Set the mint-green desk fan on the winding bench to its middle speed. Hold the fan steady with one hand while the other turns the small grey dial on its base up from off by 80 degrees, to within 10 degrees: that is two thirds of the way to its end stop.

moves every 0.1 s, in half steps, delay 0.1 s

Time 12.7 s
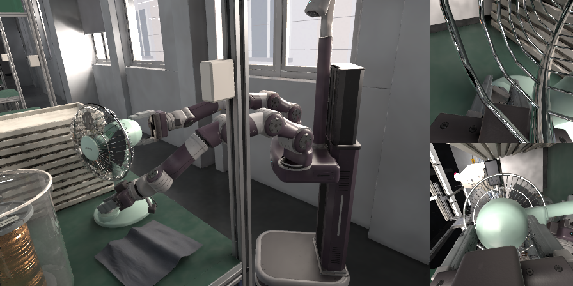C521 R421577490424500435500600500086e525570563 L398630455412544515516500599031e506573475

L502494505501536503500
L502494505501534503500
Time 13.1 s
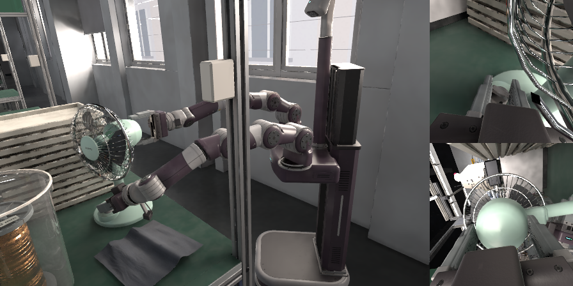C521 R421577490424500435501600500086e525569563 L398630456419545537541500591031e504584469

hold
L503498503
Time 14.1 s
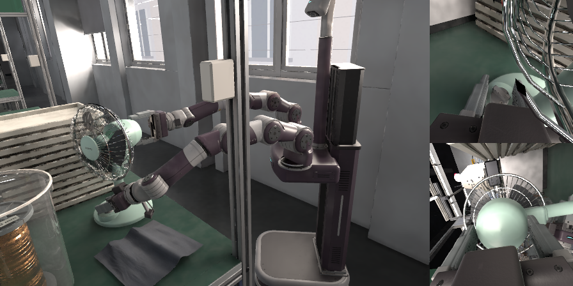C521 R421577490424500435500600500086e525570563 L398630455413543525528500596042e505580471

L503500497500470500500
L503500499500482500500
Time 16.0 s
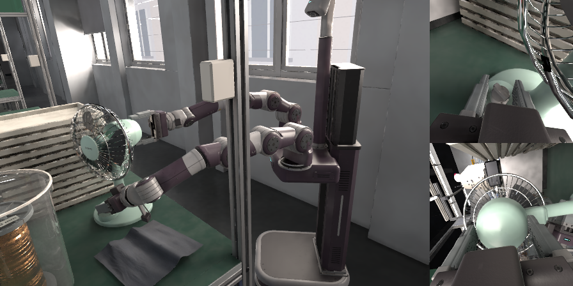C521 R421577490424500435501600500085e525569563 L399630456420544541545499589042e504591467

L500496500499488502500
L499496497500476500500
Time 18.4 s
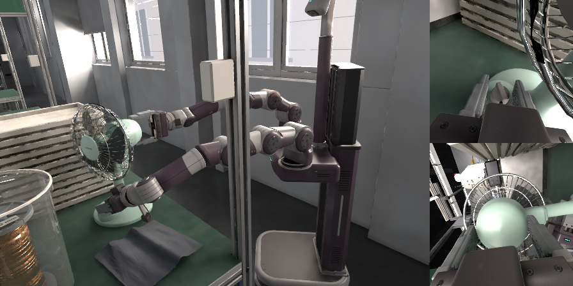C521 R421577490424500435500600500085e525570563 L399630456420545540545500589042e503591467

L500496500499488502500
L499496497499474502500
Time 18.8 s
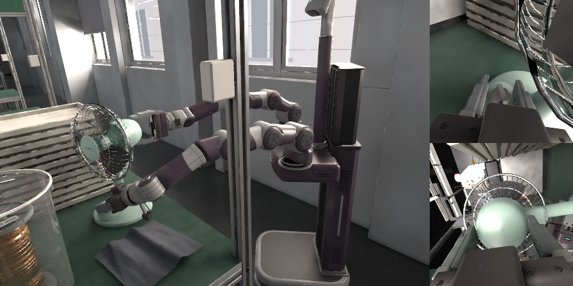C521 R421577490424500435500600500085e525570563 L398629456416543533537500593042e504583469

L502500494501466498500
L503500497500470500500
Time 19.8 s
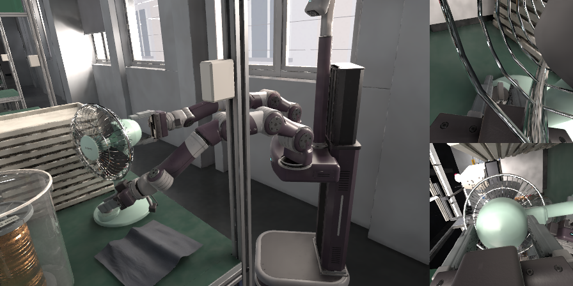C521 R421577490424500435500600500085e525570563 L398630455411544509510500599029e506572476

hold
hold
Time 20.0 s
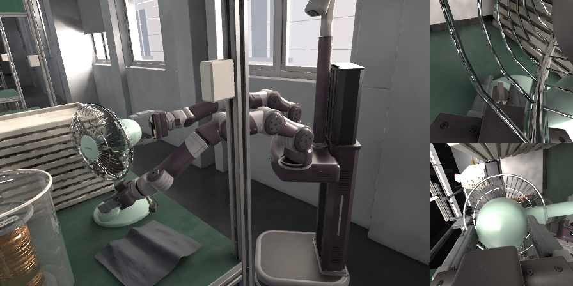C521 R421577490424500435500600500085e525570563 L398630455411544509511500599029e506572476

hold
hold
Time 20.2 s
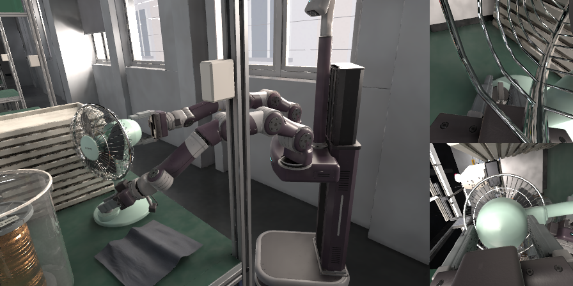C521 R421577490424500435500600500085e525570563 L398630455411544509511500599029e506572476

hold
hold
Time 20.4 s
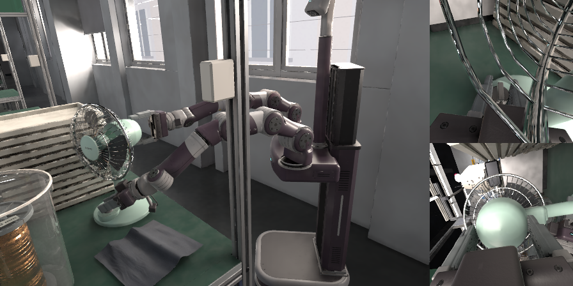C521 R421577490424500435500600500085e525570563 L398630455411544509511500599029e506572476

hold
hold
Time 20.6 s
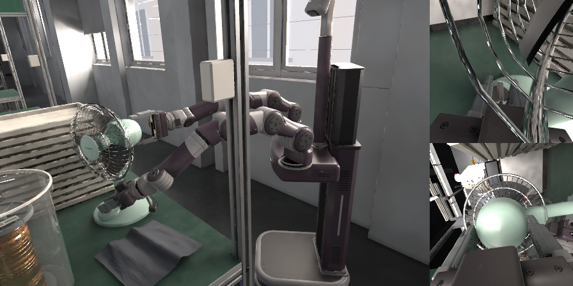C521 R421577490424500435500600500085e525570563 L398630455411544509511500599029e506572476

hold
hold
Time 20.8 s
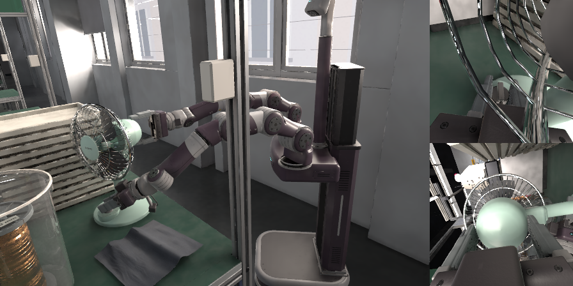C521 R421577490424500435500600500085e525570563 L398630455411544509511500599029e506572476

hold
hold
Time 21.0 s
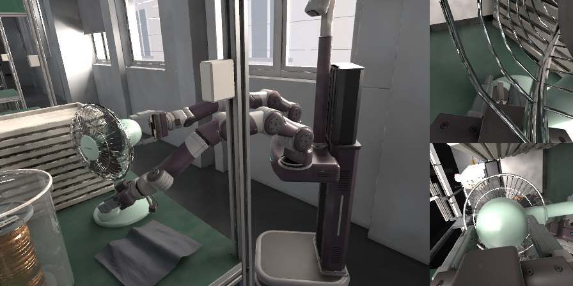C521 R421577490424500435500600500085e525570563 L398630455411544509511500599029e506572476

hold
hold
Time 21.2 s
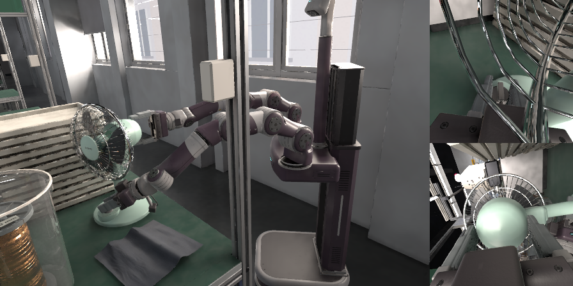C521 R421577490424500435500600500085e525570563 L398630455411544510511500599029e506572476

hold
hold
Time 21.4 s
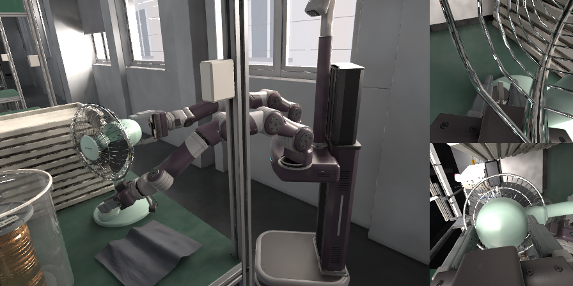C521 R421577490424500435500600500085e525570563 L398630455411544509511500599029e506572476

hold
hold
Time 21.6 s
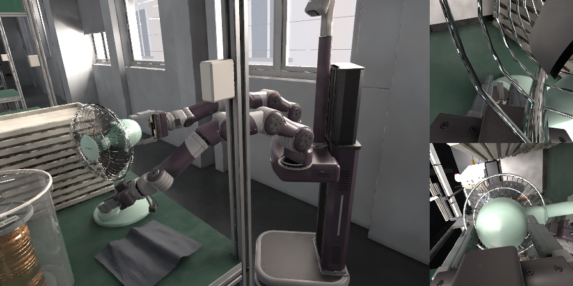C521 R421577490424500435500600500085e525570563 L398630455411544509511500599029e506572476

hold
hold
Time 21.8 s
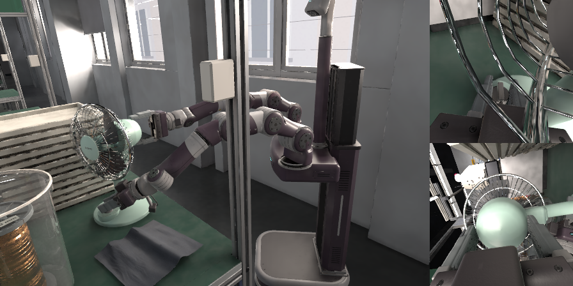C521 R421577490424500435500600500085e525570563 L398630455411544509511500599029e506572476

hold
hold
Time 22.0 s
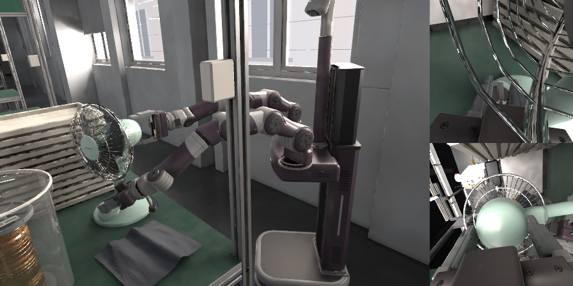C521 R421577490424500435500600500085e525570563 L398630455411544509511500599029e506572476

L503496499500512500500
L502496501500526500500
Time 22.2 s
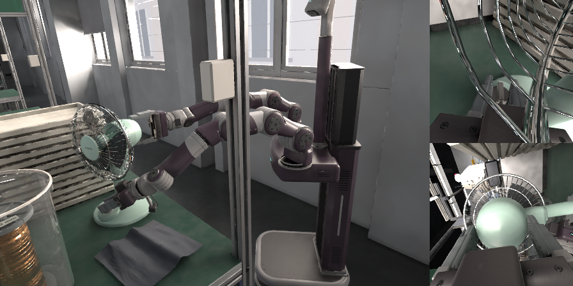C521 R421577490424500435500600500085e525570563 L398630455411544509511500599029e506572476

L502496501501532503500
L503496503501534503500
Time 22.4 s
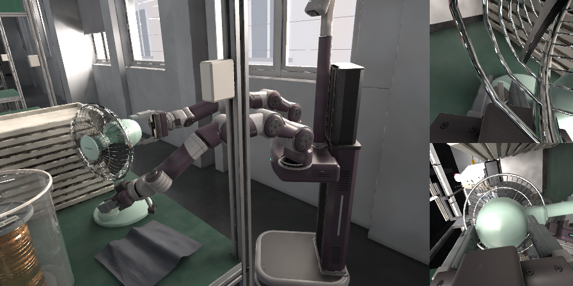C521 R421577490424500435500600500085e525569563 L398630456412545518520500598029e505574474

L503496503501534503500
L504496501501530503500
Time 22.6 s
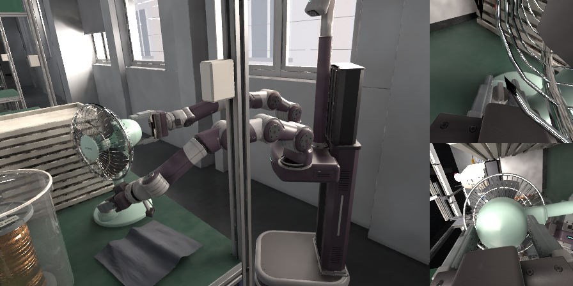C521 R421577490424500435500600500085e525569563 L398630456415545529532500595029e504579470

L504496499501518503500
hold
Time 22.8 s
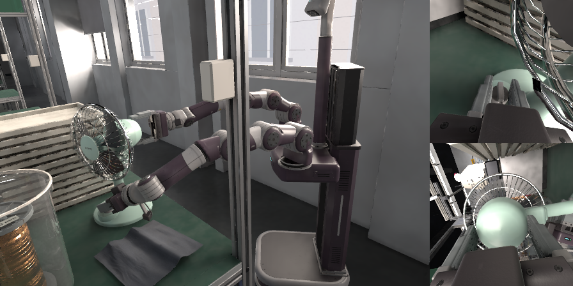C521 R421577490424500435500600500085e525569563 L399630456420545539543500590030e504587468

L503496499
hold
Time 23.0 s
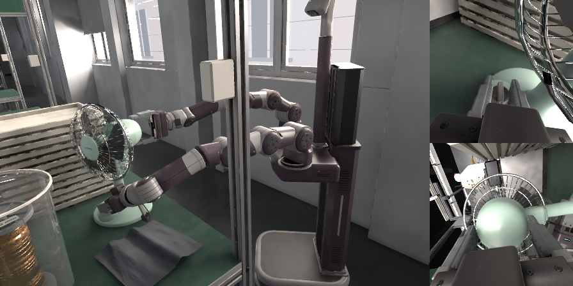C521 R421577490424500435500600500085e525569563 L399630457421545541546500589030e503591467

hold
hold
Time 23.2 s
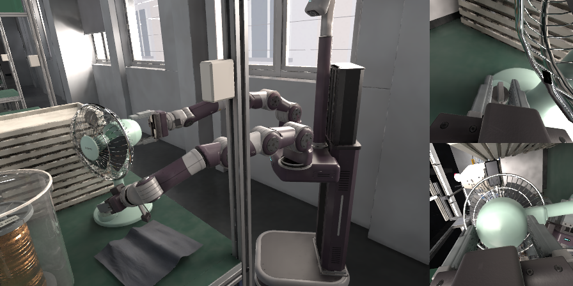C521 R421577490424500435500600500085e525569563 L399630457420545541545500589030e503591467

hold
hold
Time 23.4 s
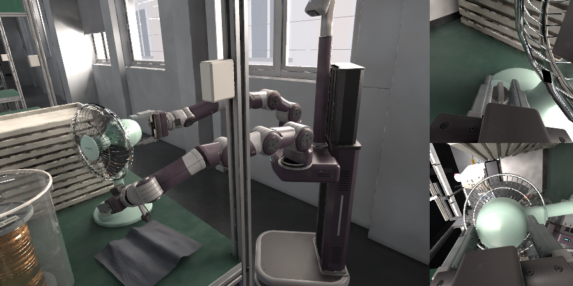C521 R421577490424500435500600500085e525570563 L399630457420545541545500589030e503591467

hold
hold
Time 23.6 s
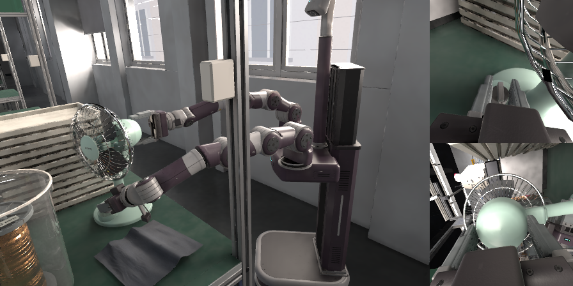C521 R421577490424500435500600500085e525570563 L399630457420545541545500589030e503591467

hold
hold
